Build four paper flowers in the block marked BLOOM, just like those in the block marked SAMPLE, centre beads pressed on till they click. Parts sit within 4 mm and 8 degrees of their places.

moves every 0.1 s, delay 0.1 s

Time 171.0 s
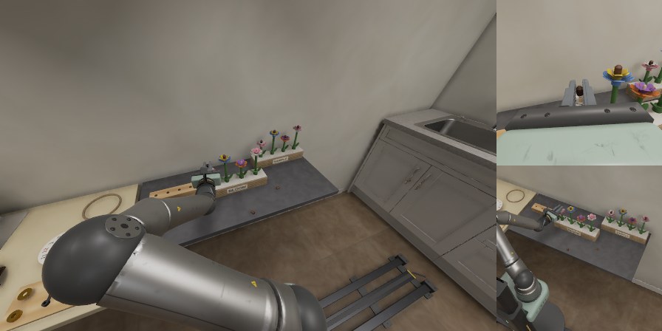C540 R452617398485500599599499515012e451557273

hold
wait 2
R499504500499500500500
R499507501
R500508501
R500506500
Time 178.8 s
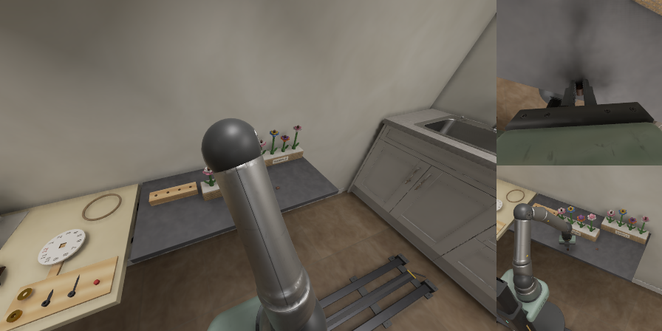C540 R502666367500600501571499570013e491539309

R497469513515508500493e506484468
R495465521522512500500e506483462
R494464524527514502500e507485463
R494466527529514504500
R493468527529514505500
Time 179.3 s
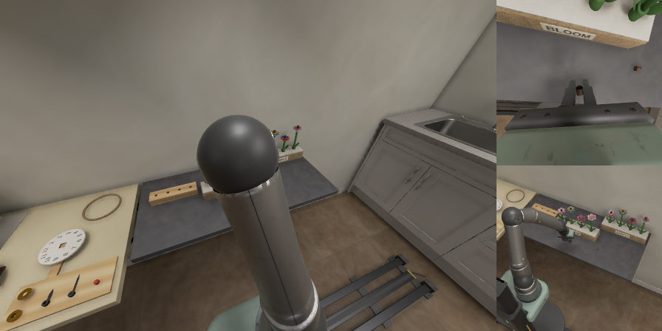C540 R500648377502593538584478550013e495531292

R493469527530513506500
R493470527530512508500
R494470527530511509500
R493469528530510510500
R492469528530508511500
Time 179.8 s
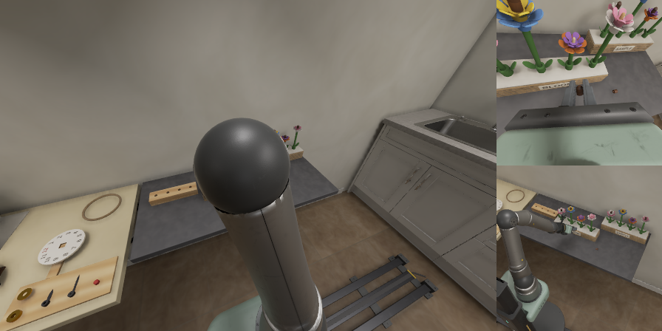C540 R496631392505559581595473514013e496528284

R491470529530506512500
R490471530530504512500
R490477530526503511500
R491486528521501510500
R493498520515500507500
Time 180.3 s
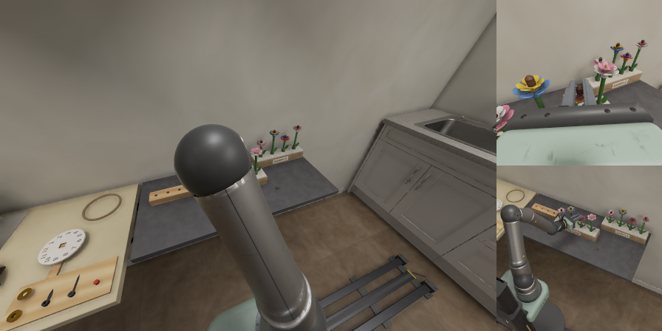C540 R491616408506512599600494495013e486535294

R496508510510500504500
R499507504
hold
R501500500500500500500
R500501500
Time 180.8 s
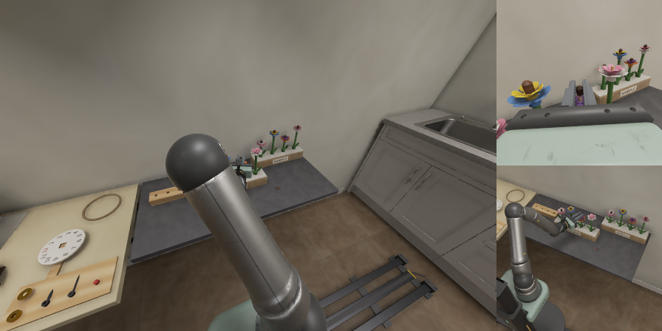C540 R490618412506500600600500494013e478543303

hold
hold
R499503500
R499506500500500501500
R500508501
R500507501
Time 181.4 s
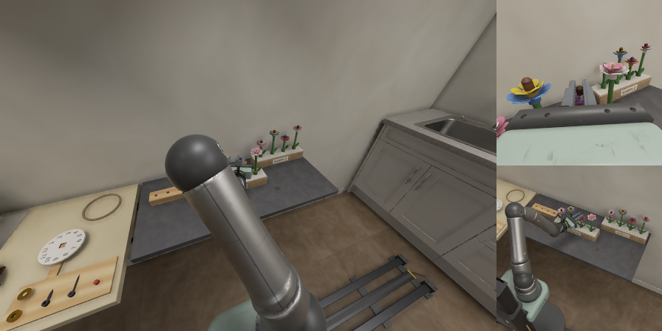C540 R490619412506500600600500494013e477544304

R500504500
hold
hold
hold
R500503500
R500506500
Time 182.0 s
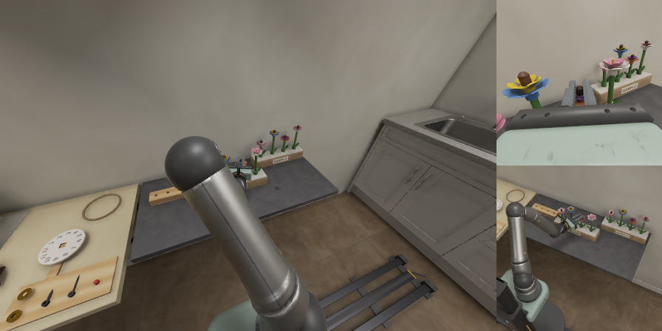C540 R490621412506500600600501494013e476545305

R500508500
R500510500
hold
hold
hold
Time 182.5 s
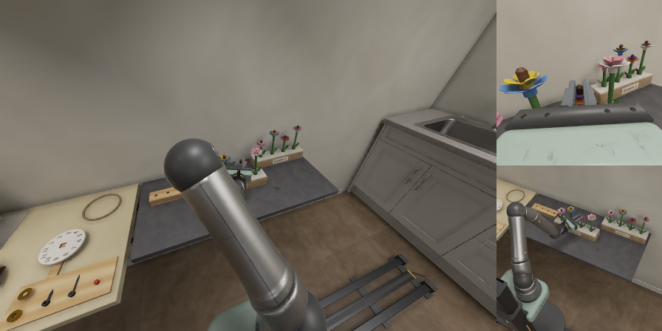C540 R490623413506498600600501494013e474547307

R499504499
R499501499
R500500499
R500500500499500500513
hold
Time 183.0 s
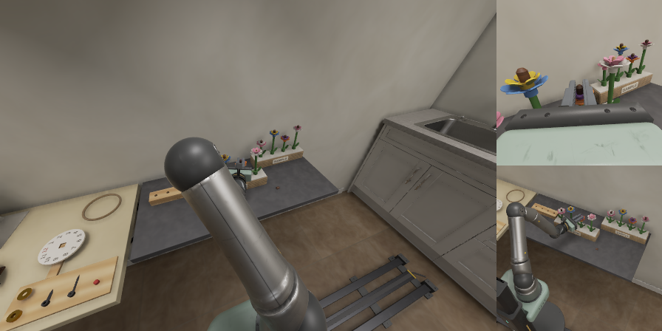C540 R490622412506500600600501494015e475546306

hold
hold
R500499500
R501492499498500501500
R504485496496500503500
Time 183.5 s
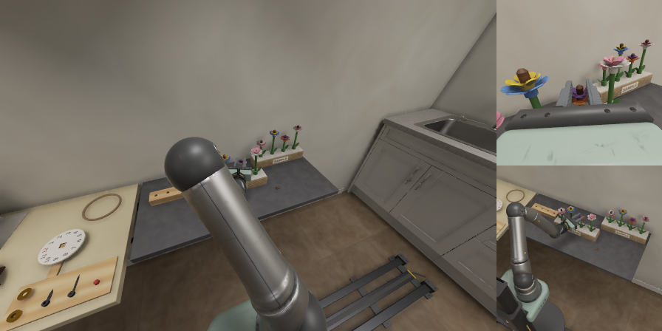C540 R490622412506500600600501494026e475546306

R514486488492501507500
R523493481486501511500
R531502477481503515500
R534509476477504518500
R533514478475506519500
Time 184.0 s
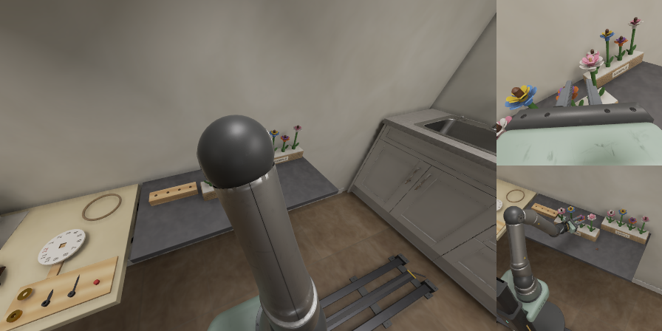C540 R501619403507526596598519488026e494532295

R533516480474508518500
R532518484474509517500
R532519488474511517500
R531520492474512515500
R530522494474513514500
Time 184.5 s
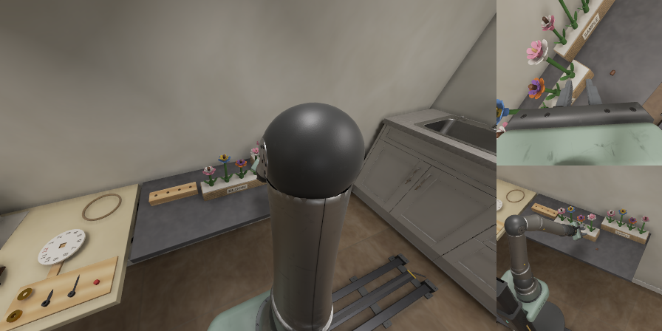C540 R519628394505569572583538458026e514525286

R529523498474515512500
R527524503474516511500e493513541
R525525509474517509500
R526526514474517508500
R520525519477516506500
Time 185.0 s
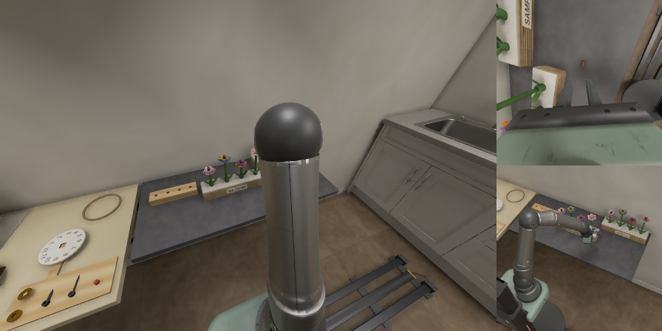C540 R534641396502596529557523421026e512531304

R517523520480514503500
R511519517485510502500
R505515512491506501500
R502507506496503500500
R500502502
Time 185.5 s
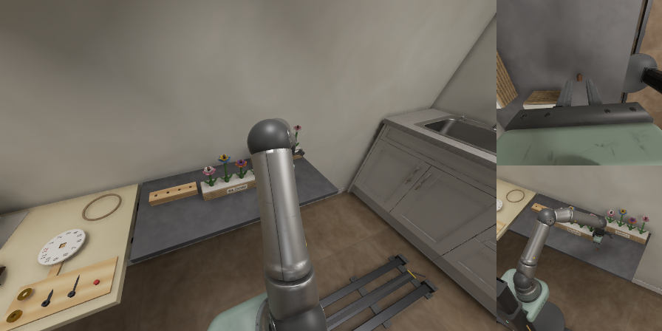C540 R541651405500600500539500408026e510549330

hold
hold
hold
R500511500
R500522499
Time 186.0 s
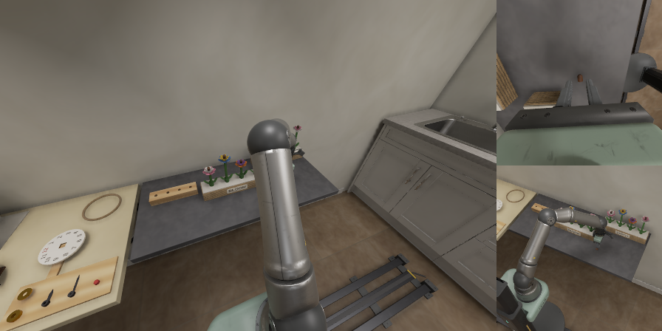C540 R541652405500600500538500408026e510550332

R500528499
R501528499
R501523500
R499515500
R499507500
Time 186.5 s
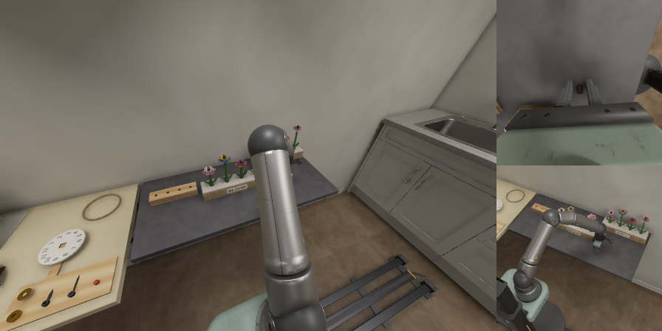C540 R541665405500600500538500408026e510555336

hold
hold
R501500500500500500497
hold
R500500500500500500497
hold
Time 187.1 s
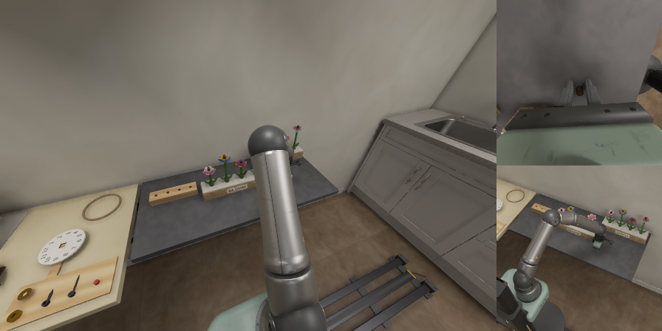C540 R541666405500600500538500408023e510556337

R500500500500500500497
hold
R500500500500500500497
hold
R500500500500500500497
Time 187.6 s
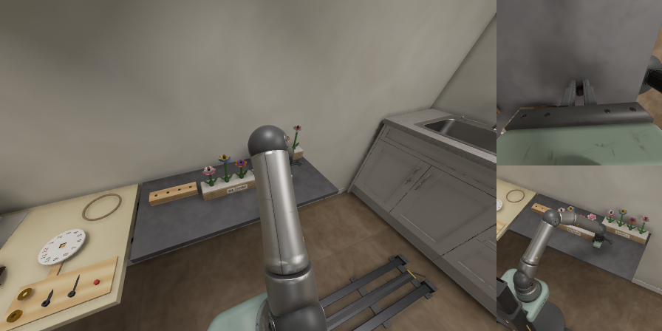C540 R541666405500600500538500408014e510556337

hold
hold
R500500500500500500497
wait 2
R500487501503497500493
R499473502508494499493
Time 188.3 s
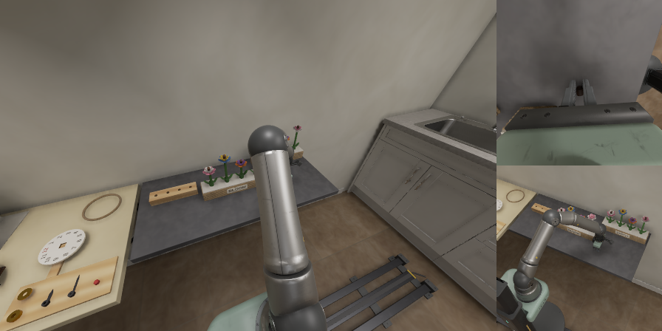C540 R541666405500600500538500408013e510555337

R498461504515490498494
R497455506521485497500
R496453507525483494500
R494455508527482492500
R491457509527482490500
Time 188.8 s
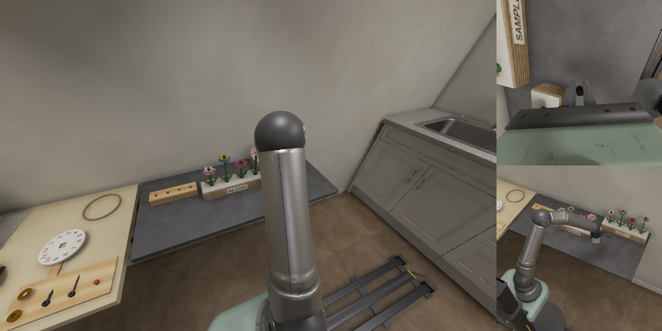C540 R540646407502595531559524423012e514539319

R491460508526484489500
R491470506520488491500
R494479504514492493500
R494485504511494494500
R494486503510495494500
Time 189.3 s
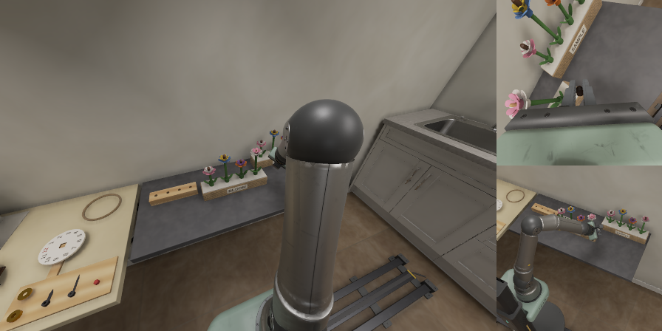C540 R535627411504573568581537455012e524529300

R494484503511495493500
R488477506517493489500
R481468509523490485500
R472465509526490482500
R467468509527492481500
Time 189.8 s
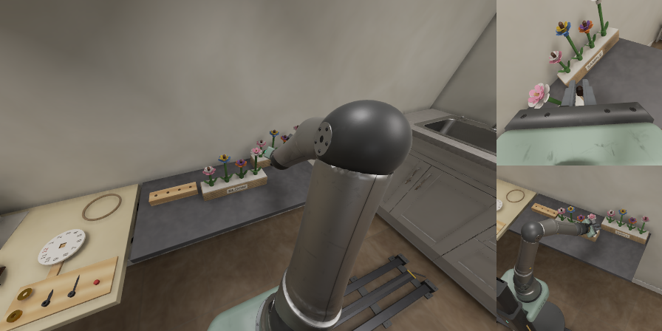C540 R530615414506550587592530476013e533527294

R462476510526494481500
R461484509523496482500
R468495507518498486500
R478504505512499491500
R489506503506500496500
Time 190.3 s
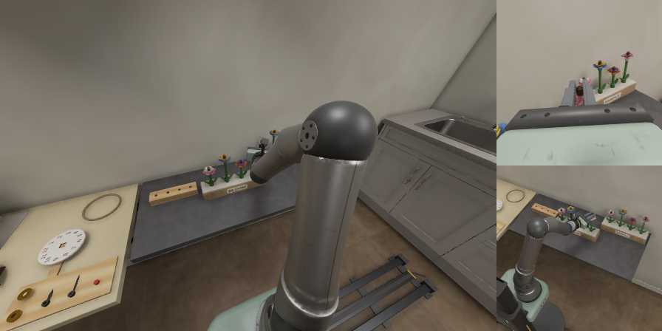C540 R512604418506506600600504494013e530531305

R496503501
R499501500
hold
hold
hold
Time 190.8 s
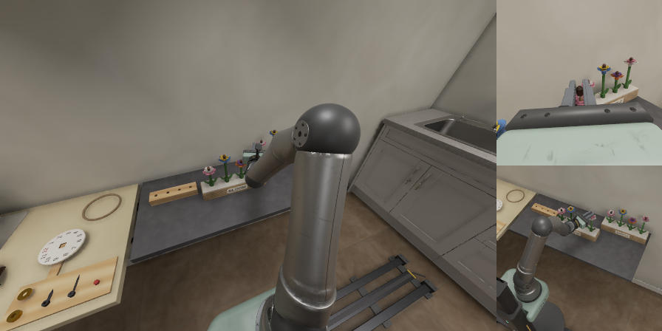C540 R508605419506500600600500494013e530534310

R500504501
R500507501
R500508501
R500507500
hold
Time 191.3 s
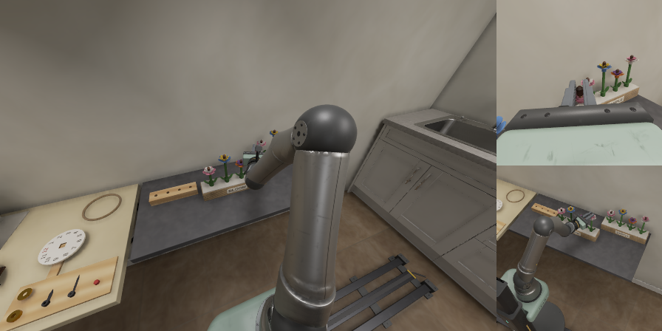C540 R508608419506500600600501494013e530535313

hold
R500500500
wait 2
R500503500
R500506500
R500508500
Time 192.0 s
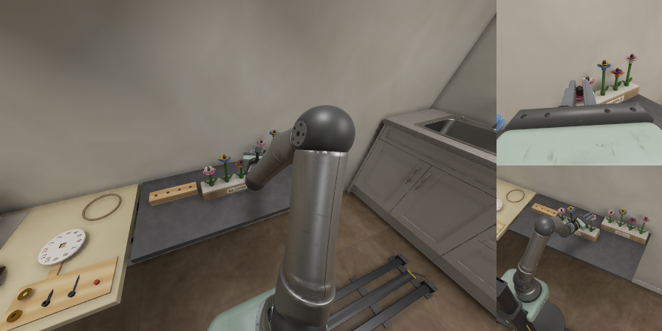C540 R509609419506500600600501494013e530536314

R500511500
hold
R500510500
hold
R500510500496500500500
